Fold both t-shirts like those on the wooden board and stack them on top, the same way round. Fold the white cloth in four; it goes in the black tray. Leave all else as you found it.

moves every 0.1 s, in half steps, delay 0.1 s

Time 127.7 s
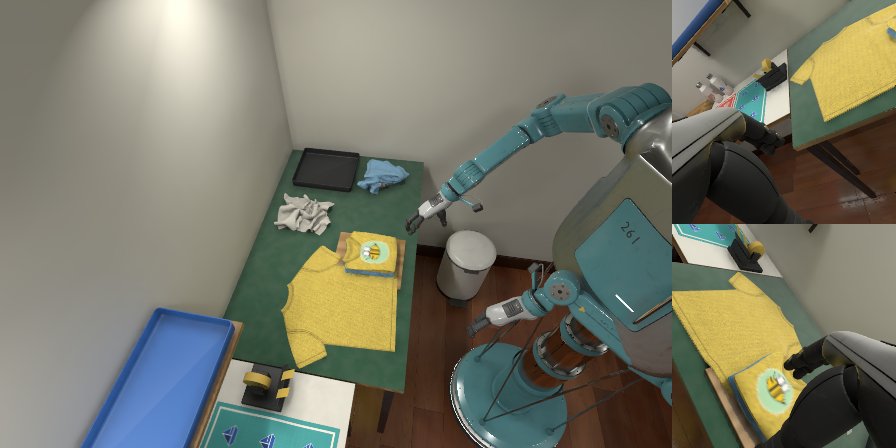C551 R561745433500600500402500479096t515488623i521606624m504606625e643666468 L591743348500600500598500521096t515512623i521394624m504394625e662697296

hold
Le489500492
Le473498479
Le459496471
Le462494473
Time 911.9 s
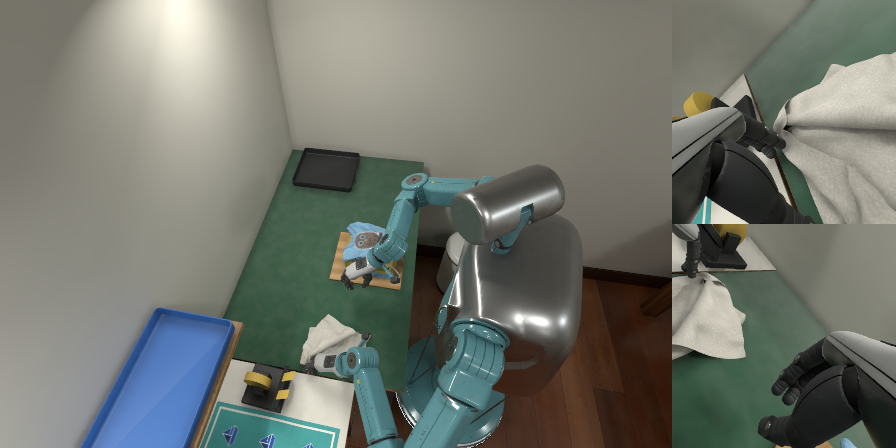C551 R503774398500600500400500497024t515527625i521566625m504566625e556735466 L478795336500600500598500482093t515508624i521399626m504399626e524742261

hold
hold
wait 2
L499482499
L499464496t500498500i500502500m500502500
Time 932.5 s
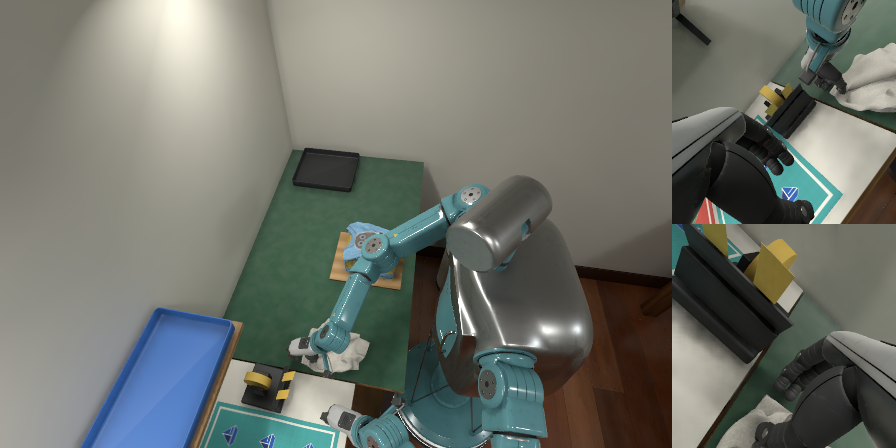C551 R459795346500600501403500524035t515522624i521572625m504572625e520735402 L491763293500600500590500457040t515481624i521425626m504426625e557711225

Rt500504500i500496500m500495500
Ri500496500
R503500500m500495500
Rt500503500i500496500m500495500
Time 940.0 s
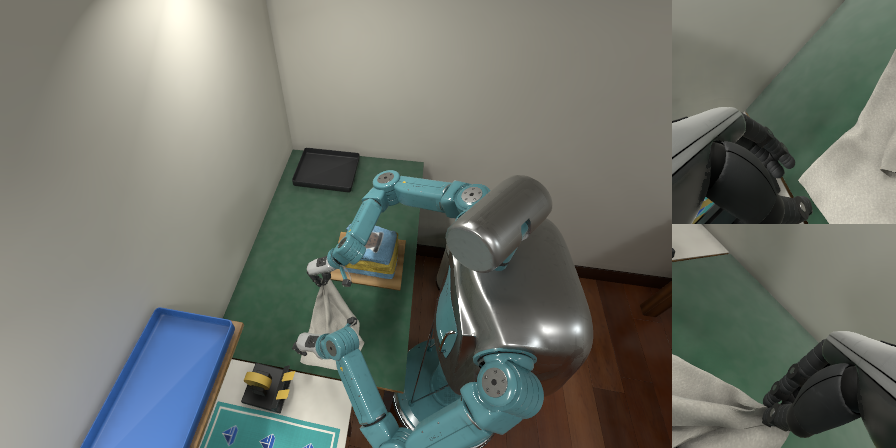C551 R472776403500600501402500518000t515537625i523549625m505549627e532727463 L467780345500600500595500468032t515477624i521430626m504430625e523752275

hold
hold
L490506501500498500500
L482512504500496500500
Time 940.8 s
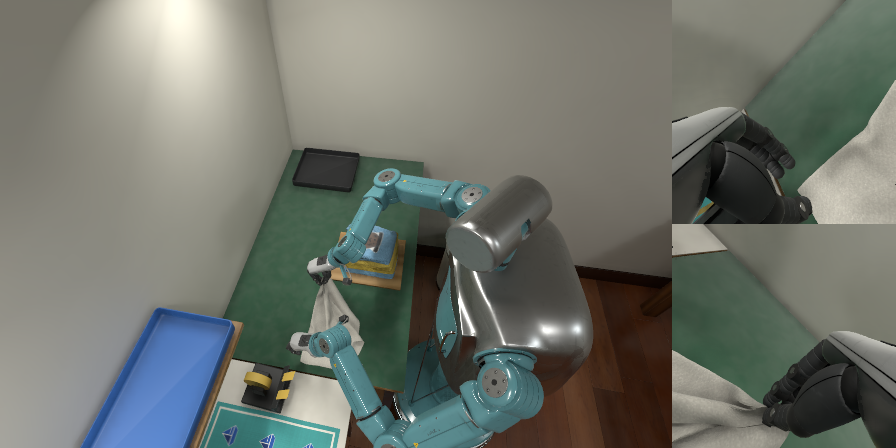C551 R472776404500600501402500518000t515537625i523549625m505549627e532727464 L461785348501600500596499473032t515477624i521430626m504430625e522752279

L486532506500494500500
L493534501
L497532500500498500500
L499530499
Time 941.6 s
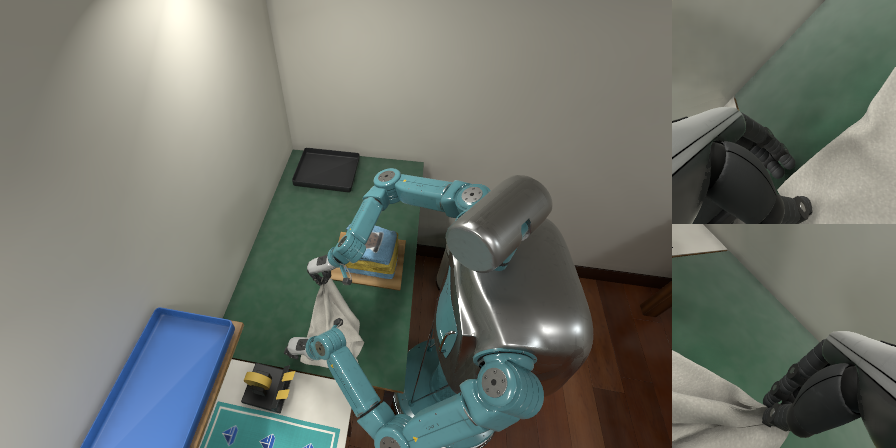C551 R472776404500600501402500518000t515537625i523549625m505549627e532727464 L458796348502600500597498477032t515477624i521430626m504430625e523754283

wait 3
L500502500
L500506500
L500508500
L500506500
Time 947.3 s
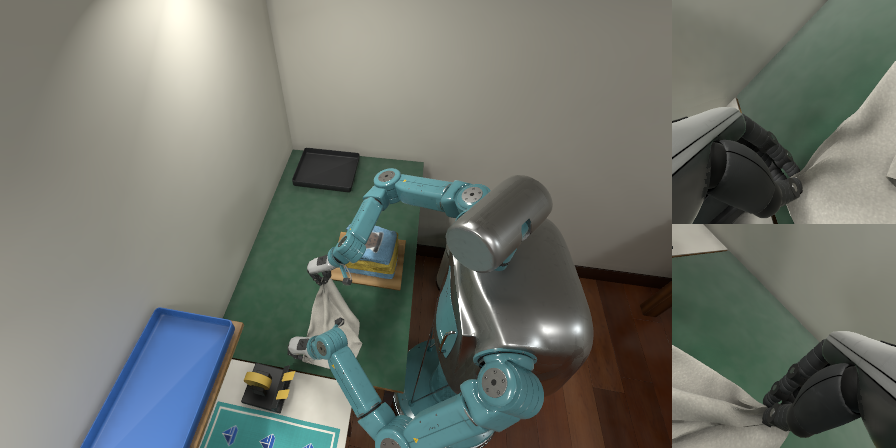C551 R472776404500600501402500518000t515537625i523549625m505549627e532727464 L459793348501600500597499477000t516458622i522443624m504443624e523754282

L500486500
L500494500
hold
hold
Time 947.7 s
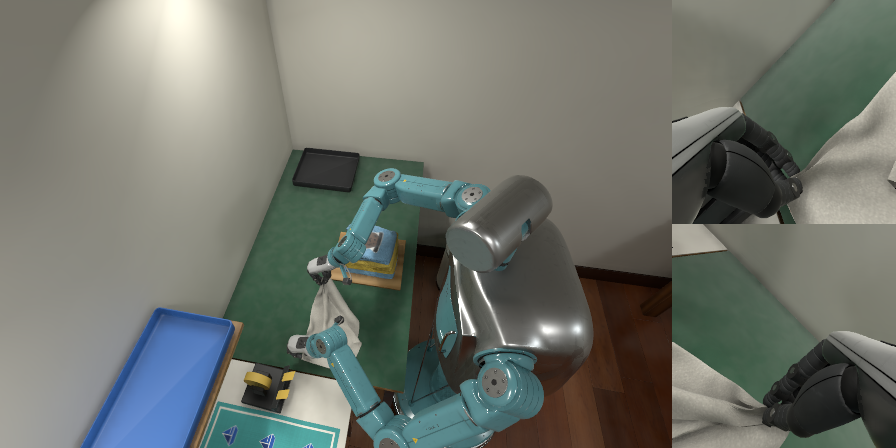C551 R472776404500600501402500518000t515537625i523549625m505549627e532727464 L459791348501600500597499477000t516458622i522443624m504443624e523753282

hold
R501494504 L503488500
R503490508 L504474501
R506482511499500501500 L507458501
R507478513 L510450501500500503500
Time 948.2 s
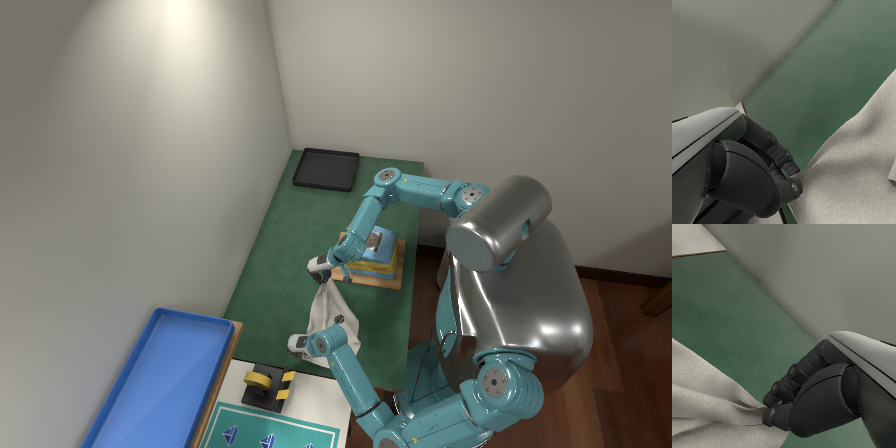C551 R472775405500600501402500518000t515537625i523549625m505549627e533726465 L460788348501600500597499477000t516458622i522443624m504443624e522753282

R510474513 L511446500
R513474513 L513446499
R513472510 L514446500
R513470507 L517448500
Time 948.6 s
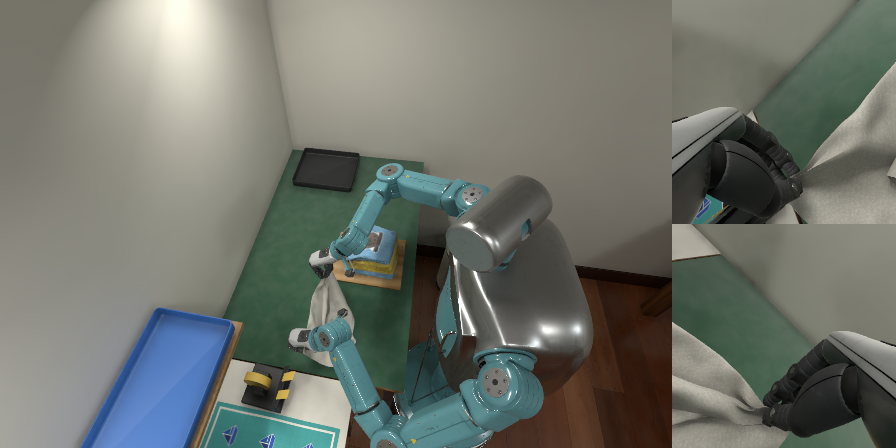C551 R474770408500600500402500518000t515537625i523549625m505549627e535724468 L462777348500600500597500477000t516458622i522443624m504443624e520751282

R514468506499500501500 L517448500500498503500
R516468504500500503500 L518450498501498504500e489484494
R517466503501500504500 L521450498503498506500
R520464500501500507500 L523450497501498507500
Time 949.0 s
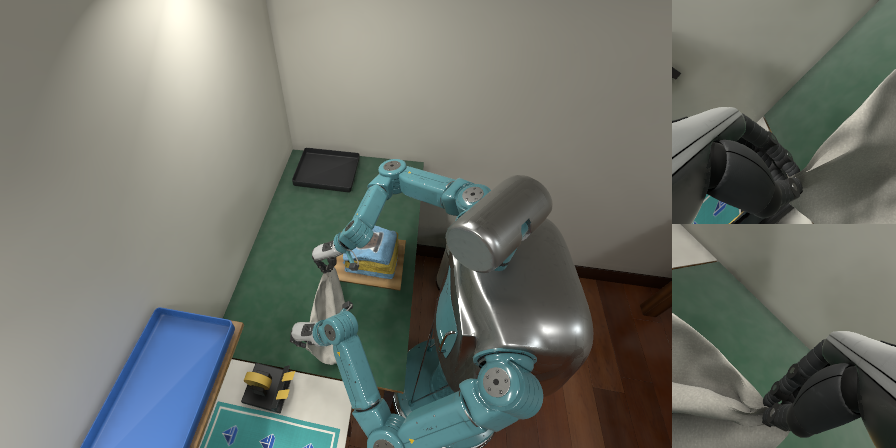C551 R477763409498600500402498518000t515537625i523549625m505549627e536721470 L465766348498600501597502478000t516458622i522443624m504443624e518748281

R524462498503500508500 L525452497501496507500
R525460500503500508500 L527452498501496507500
R528458500501500507500e503478508 L528452497501498507500
R530458498500500506500 L528452497500498506500
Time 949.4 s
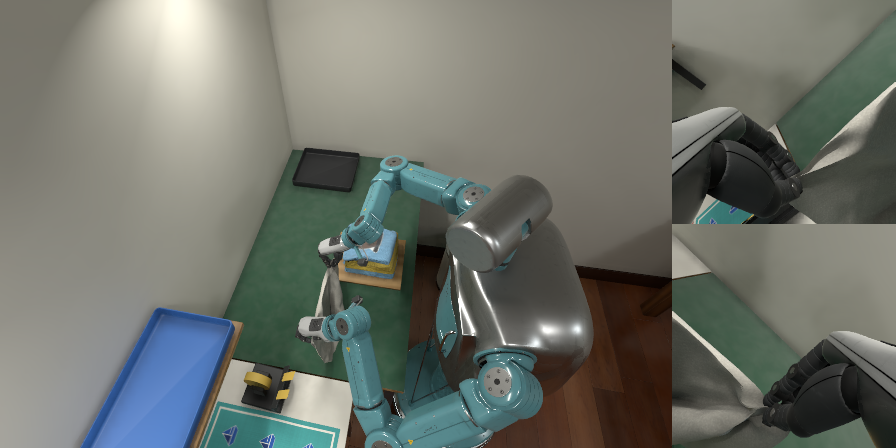C551 R482755409492600501402492518000t515537625i523549625m505549627e537719472 L470756348493600502598508480000t516458622i522443624m504443624e516746281

R530460496501500507500 L528458497500496506500
R527464496 L527462498500496506500
R520470497501500504500 L523470497501498504500
R514478497 L516478498500500503500
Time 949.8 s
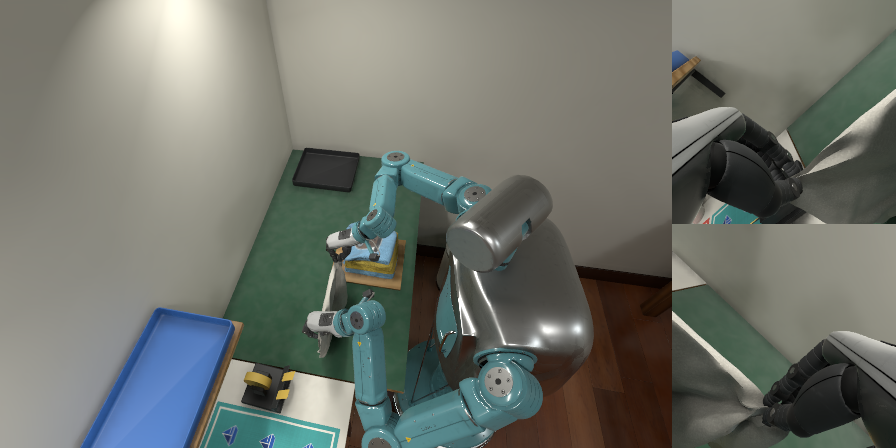C551 R488747409488599502402488518000t515537625i523549625m505549627e537715473 L476747347488599502598513482000t516458622i522443624m504443624e515744282

R510488499 L508490500
R503496500
L500500500
hold
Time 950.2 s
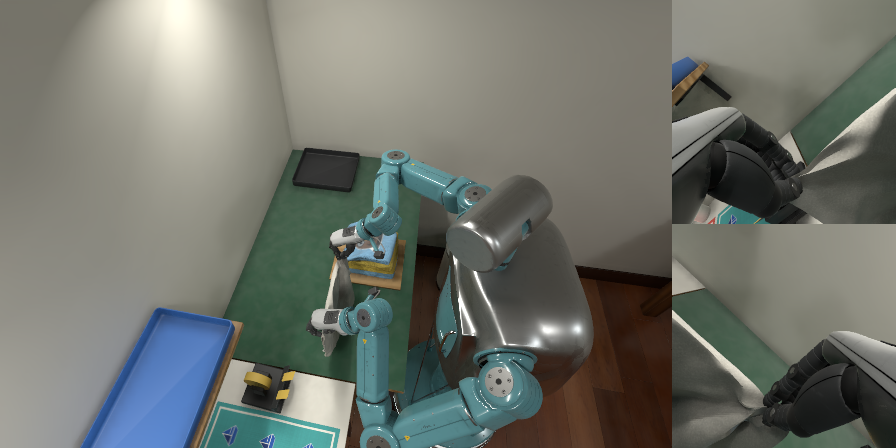C551 R490744408487599502403486518000t515537625i523549625m505549627e537714473 L478744347486599502597514482000t516458622i522443624m504443624e514743283

hold
hold
hold
hold
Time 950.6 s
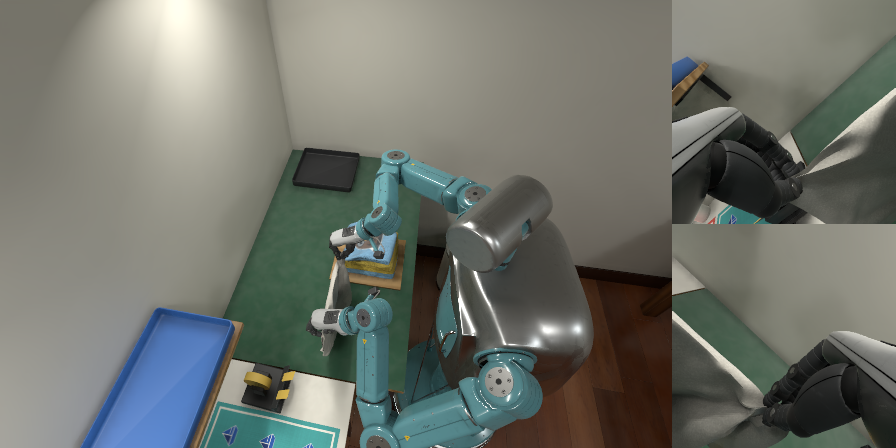C551 R490744408487599502402487518000t515537625i523549625m505549627e537714473 L478744347486599502597514482000t516458622i522443624m504443624e514743283

hold
hold
hold
hold
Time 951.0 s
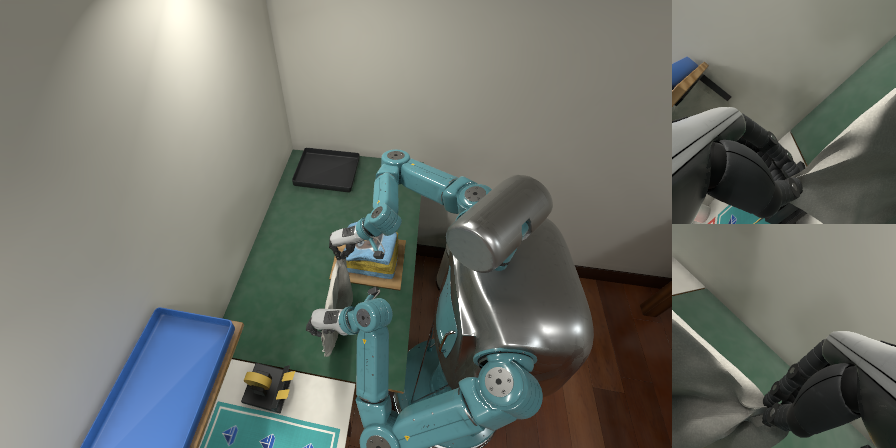C551 R490744408487599502402487518000t515537625i523549625m505549627e537714473 L478744347486599502597514482000t516458622i522443624m504443624e514743283

hold
hold
hold
hold
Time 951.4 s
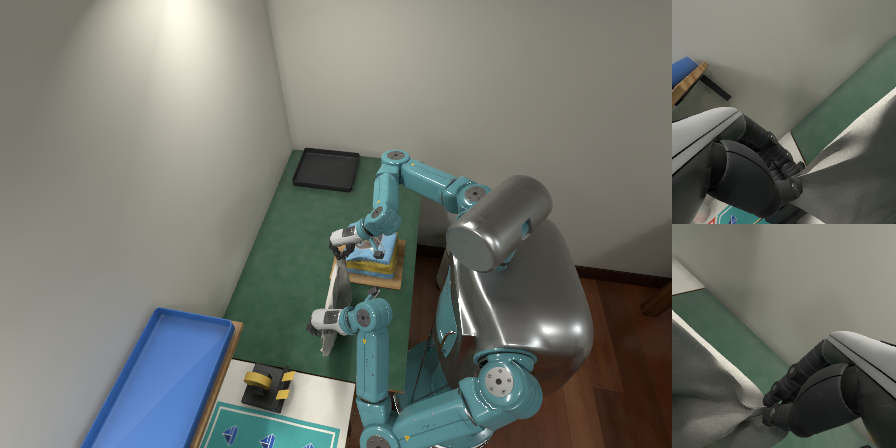C551 R490744408487599502402487518000t515537625i523549625m505549627e537714473 L478744347486599502597514482000t516458622i522443624m504443624e514743283

hold
hold
hold
hold
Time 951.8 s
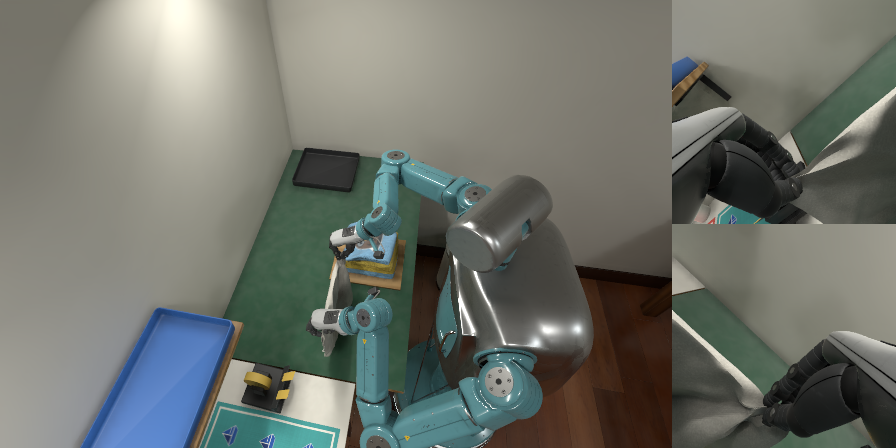C551 R490744408487599502402487518000t515537625i523549625m505549627e537714473 L478744347486599502597514482000t516458622i522443624m504443624e514743283

hold
hold
hold
R510500493500500497500 L510500493500500497500e496490487
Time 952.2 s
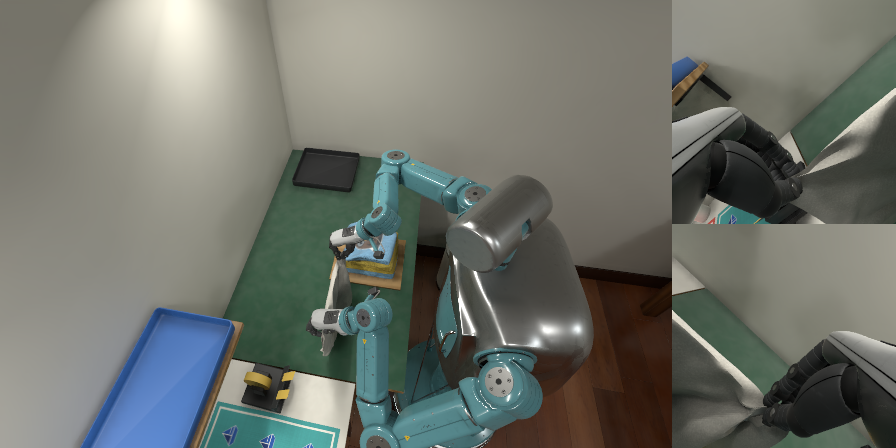C551 R490744408487599502402487518000t515537625i523549625m505549627e537714473 L478744347486599502597514482000t516458622i522443624m504443624e514743283

R523500486499500493500 L521500487499500493500e491478477
R532500479497500489500 L532500481499500487500e489470469
R537502477497500486500e480486486 L537502477498500484500e487460462
R537504477497500483500e482474487 L538504476497500483500e488458460
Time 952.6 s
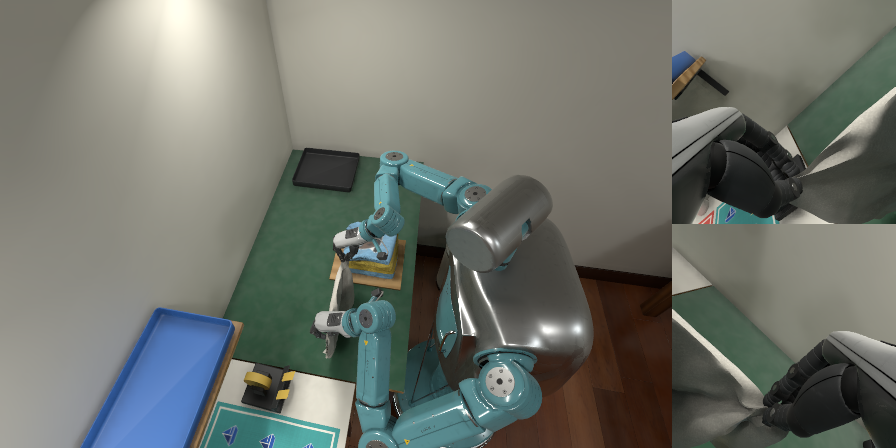C551 R494744406491600501402491518000t515537625i523549625m505549627e535714472 L482744345491600502598509482000t516458622i522443624m504443624e512739279

R535506479497500483500e483470489 L535506479497500483500e491460466
R532508481497500483500e486472492 L531508483497500483500e494470475
R528508486497500483500e490474493 L528508486497500483500e497478483
R524508487497500483500e493478496 L524508490497500483500e497484489
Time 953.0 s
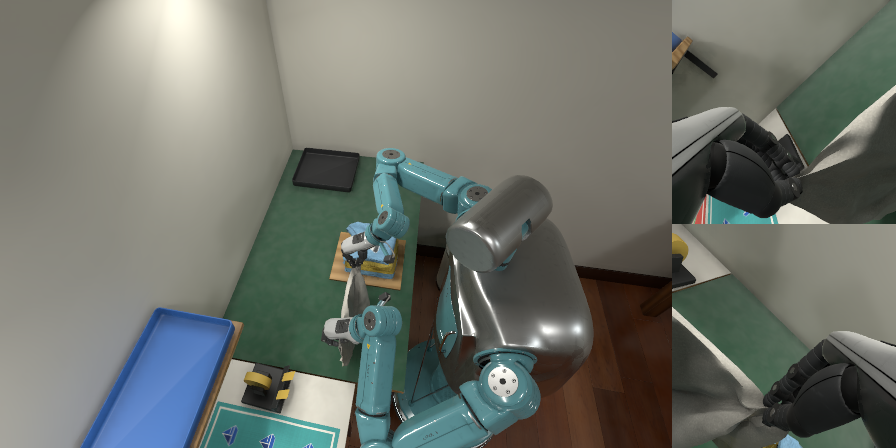C551 R502745401502600499402503518000t515537625i523549625m505549627e532709469 L490745340502600500598498482000t516458622i522443624m504443624e511732272

R521512490497500483500e496486496 L523510491497500483500e499488490
R520520494 L520520494e503490486
R517528497 L517528497e506490480
R516538498 L514538497e507490476
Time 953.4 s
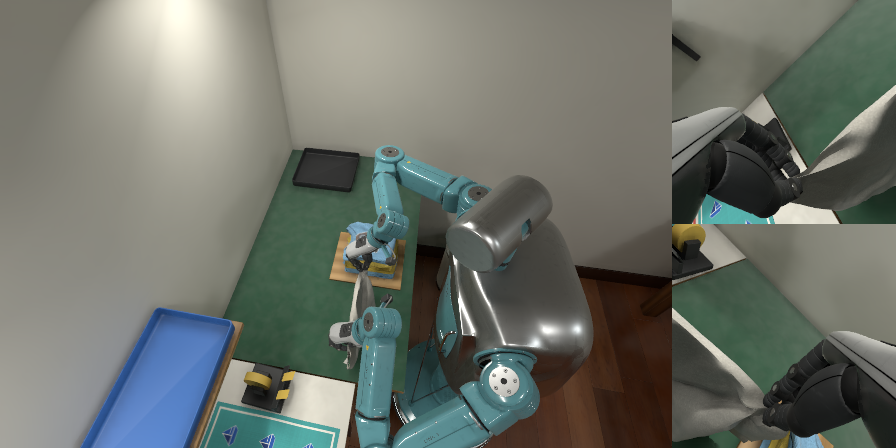C551 R507748399513599498403513518000t515537625i523549625m505549627e531706469 L496748339513599498598487482000t516458622i522443624m504443624e511729269

R510542499 L510542499e507492476
R504540499500500503500 L504540499501500501500e507490479
R497534500501500507500 L497534500503500506500e506488483
R490532501503500508500 L490530501503500508500e506498486
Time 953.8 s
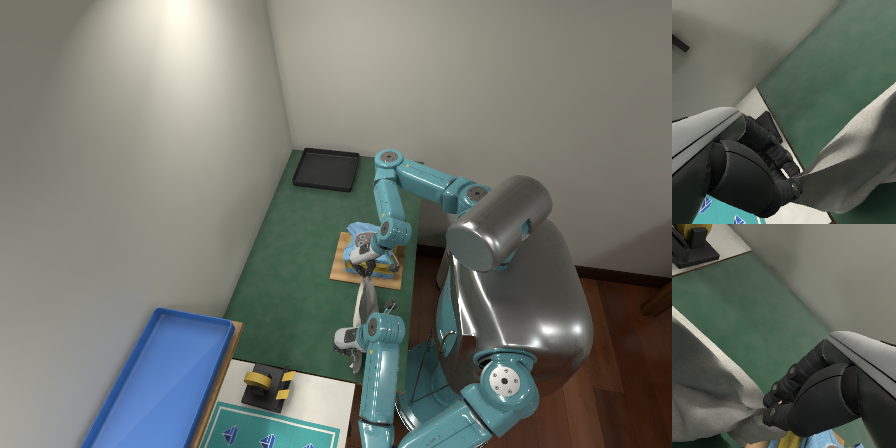C551 R509756399512599498402512518000t515537625i523549625m505549627e531711469 L498756338512599498598488482000t516458622i522443624m504443624e512727265

R483530503501500510500 L483530503501500510500e507508493
R476530504501500510500 L476530504501500510500
R473528507501500510500 L472528506501500510500
R470528507501500510500 L469526506501500510500
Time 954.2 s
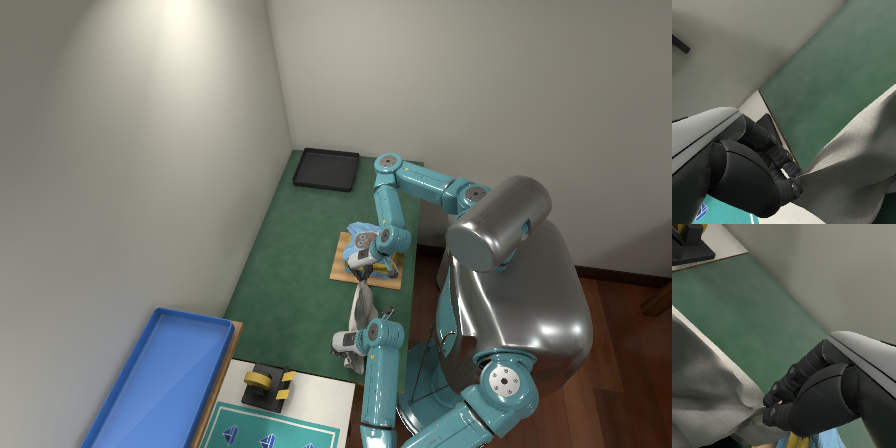C551 R505763399506600499402506518000t515537625i523549625m505549627e532715469 L494763339506600499598494482000t516458622i522443624m504443624e513728263

R465526507501500510500 L466526506503500511500
R462526507503500511500 L463528506503500511500
R462526507503500511500 L462528507501500510500
R463526506501500510500 L462526507501500510500e509520506
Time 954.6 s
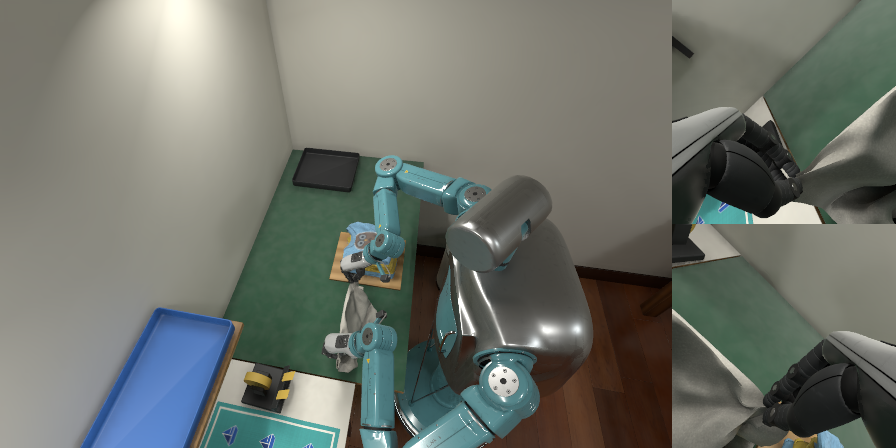C551 R498768401499600501402498518000t515537625i523549625m505549627e533718469 L487768340498600501598502482000t516458622i522443624m504443624e515731262

R465526507500500511500 L465524507503500511500
R468526507501500510500 L466524506503500511500
R468526507501500510500 L468526507503500508500
R468526507500500508500 L468528507501500507500
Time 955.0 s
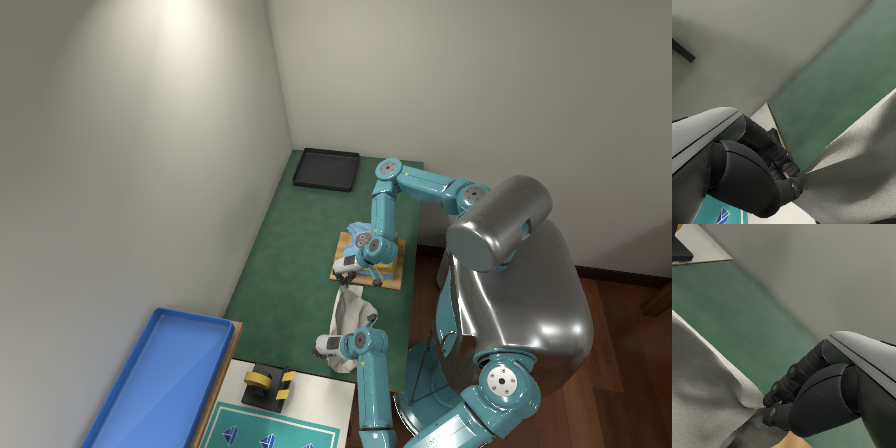C551 R490774402491600502402491518000t515537625i523549625m505549627e534720469 L479774342491600502598509482000t516458622i522443624m504443624e516734263

R469526506501500507500 L469526506501500507500
R469524506 L470524504501500507500
R470526504500500506500 L469524506503500506500
R470526507500500506500 L469526506501500504500
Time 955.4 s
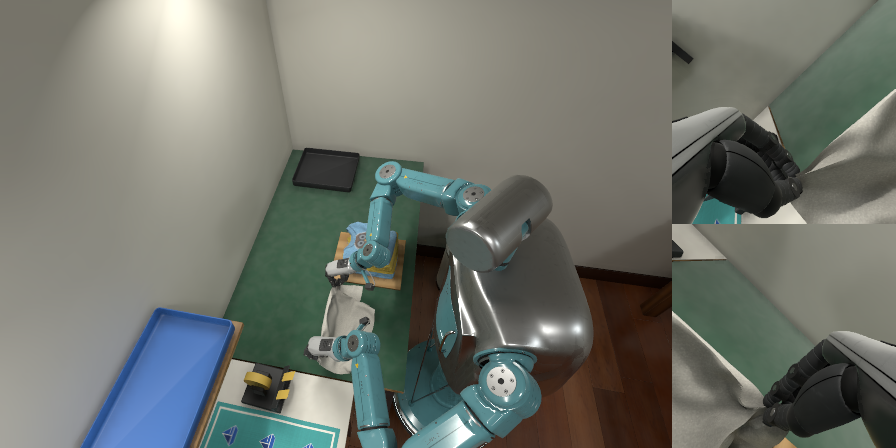C551 R483779404487599503403487518000t515537625i523549625m505549627e534723468 L472779343487599503597514482000t516458622i522443624m504443624e517736265

R470526507500500506500 L469526506500500506500
R469524506500500506500 L469526506501500507500
R469524506501500507500 L469524506
R470522504 L472522506501500504500e496502510
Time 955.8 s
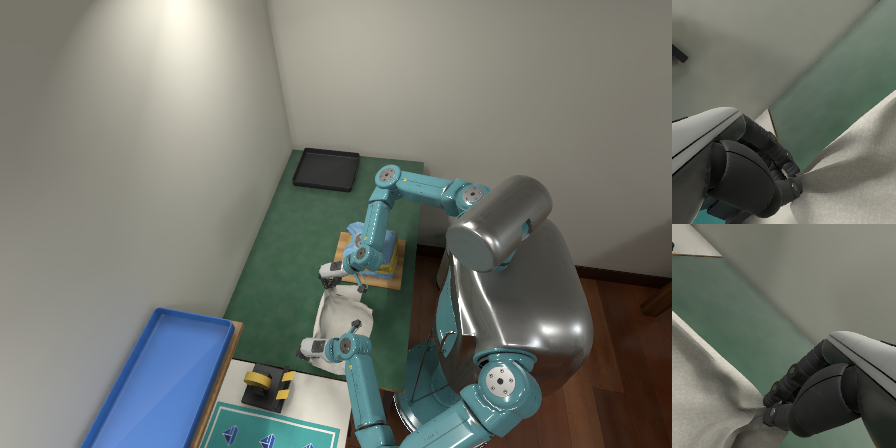C551 R477785405483599503403483518000t515537625i523549625m505549627e534726467 L465785344483598503597517482000t516458622i522443624m504443624e517739267

R473520504501500504500 L475520506501500504500
R479516504 L479514504501500504500
R486510503500500503500 L486510503
R493504501 L493506501500500503500
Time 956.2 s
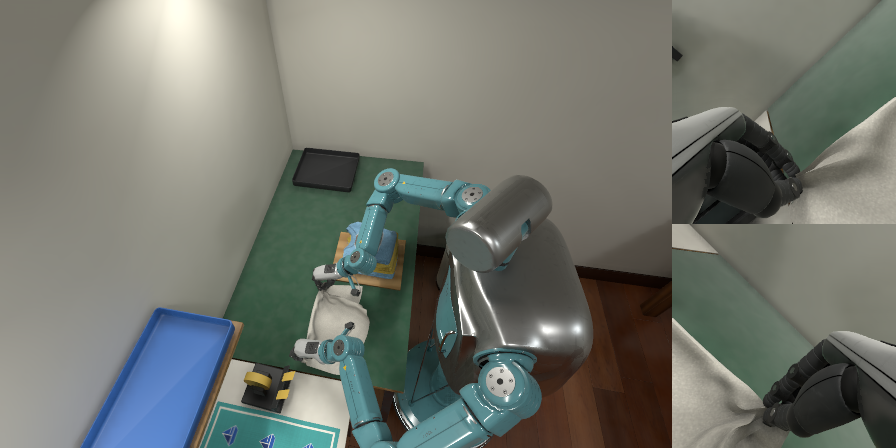C551 R471789406480598504404480518000t515537625i523549625m505549627e534728465 L460789345480598504596520482000t516458622i522443624m504443624e516740269

hold
hold
hold
hold
R494508503499500499500 L493506501500500497500
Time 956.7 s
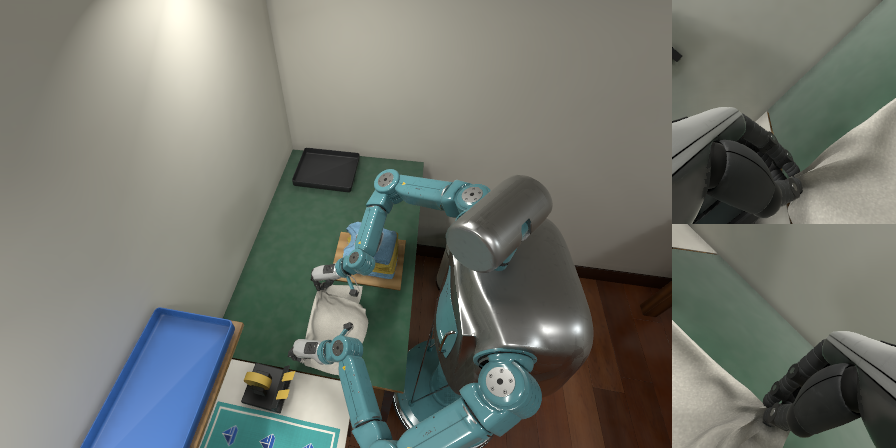C551 R470789406479598504404479518000t515537625i523549625m505549627e534728465 L459790345479598504596521482000t516458622i522443624m504443624e516740270

R489516506499500496500 L489514503500500494500
R486520506500500494500 L484518504499500493500
R486520506500500494500e493496493 L484520504499500493500
R486520506499500493500 L484520504
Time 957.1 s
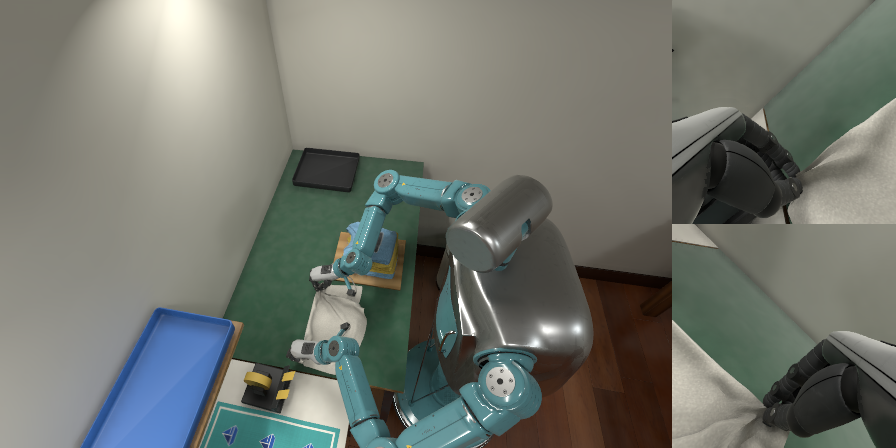C551 R468792407482598503403482518000t515537625i523549625m505549627e533729464 L457792346483598504597518482000t516458622i522443624m504443624e516740271

R486518506497500494500 L487518504499500496500
R492512503 L493512504499500496500
hold
hold
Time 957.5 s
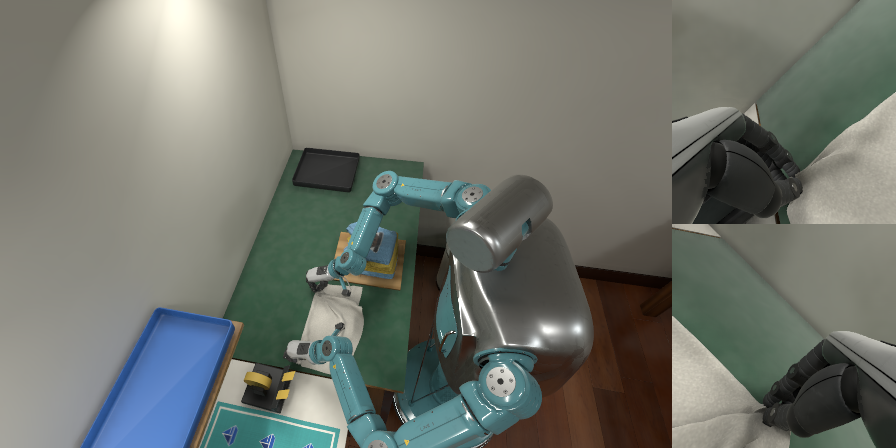C551 R466796408486599502403485518000t515537625i523549625m505549627e532728463 L455796347486599503597514482000t516458622i522443624m504443624e515740274

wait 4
R500502500
hold
hold
hold
R500500500501500499500t502518494i497491496m500494496 L500498500t500493498i499507498
Rt501513496i498495498m500497497 Lt499500500i499502499m500499500
R499498501t501501499i499506500m499507499 L499496499t499509502i500496501m500495501
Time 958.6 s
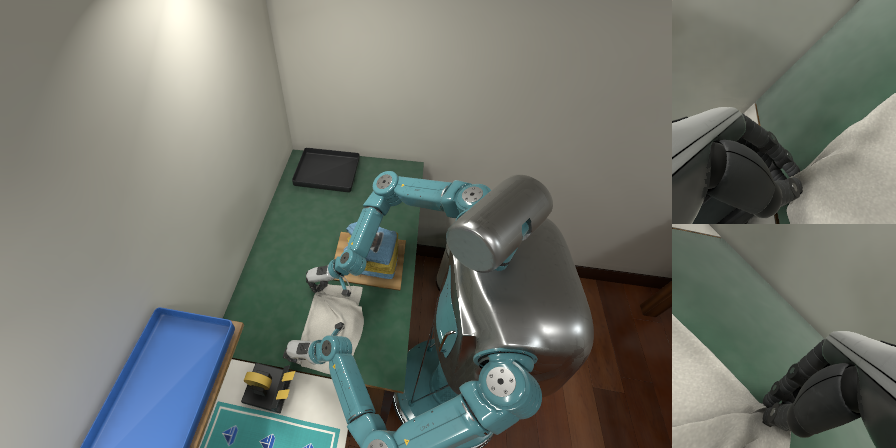C551 R466796408486599502403486518000t515537625i523549625m505549627e532728463 L455796347486599503597514482000t516458622i521443624m504443624e515740274

R500496503t501503499i499504500m500504499 L499496499t499510502i500495501m500496501
Rt501497499i499510499m500509499 L500496500t499515502i500489501m500491501
R500496500t501499500i499505500m500503500 L501496501t500506501i500496500m500498500
R499496499t500493500i499509500m500507500 L500496500t500507500i500494500m500494500
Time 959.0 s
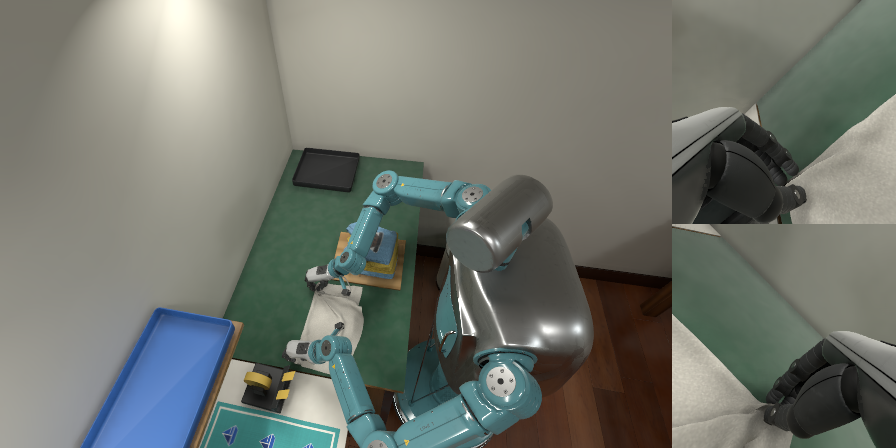C551 R466795408486599503403486518001t515539624i521555625m504555625e532728463 L454795347486599503597514482015t515468624i521438625m504438625e515740274

R499496499t500489500i500510500m500510500 Lt500506500i500494500m500493500
R500496500t500486500i500512500m500513500 L500498500t500506500
R501496499m500510500 L500496500m500496500
hold
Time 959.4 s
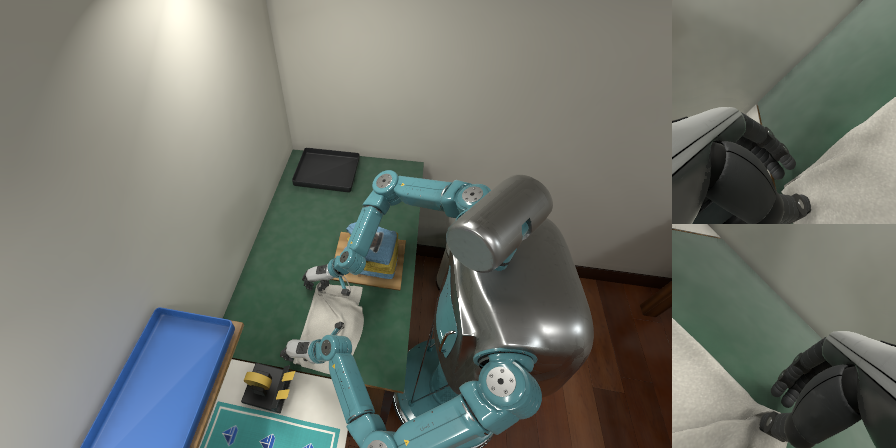C551 R466794408486599503403486518023t515528624i521566625m504566625e532728463 L454794347486599503597514482031t515476624i521430625m504430625e515740274

hold
hold
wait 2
R500488500 L500488500
R500474500t500501500m500499500 L501474501m500501500
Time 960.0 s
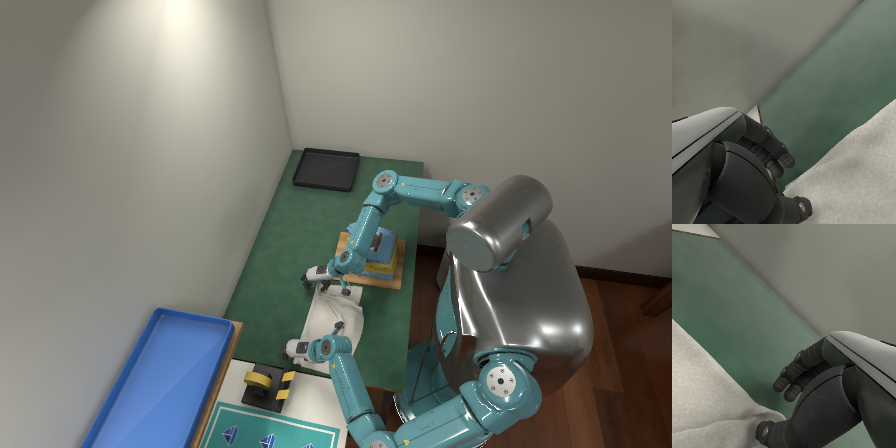C551 R466794408486599503403486518033t515522624i521571625m504571625e532728463 L454794347486599503597514482033t515477624i521429625m504429625e514740274

R499462501 L500462503
R499456501 L501458504t500499500i500501500e487478496
R500458500499498499500i500499500 L500458503499502499500
R503464500499496496500 L503464503499504496500
